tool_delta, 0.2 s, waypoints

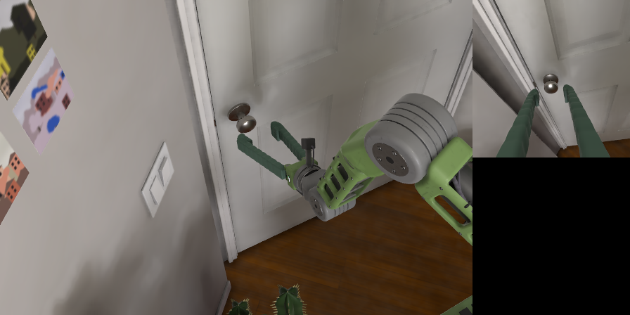R -28 1354 860, -46 43 77, 88 14 45, 71. Camera 2297, -6 86 51, 100 7 0

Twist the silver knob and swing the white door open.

R497492516502512514500
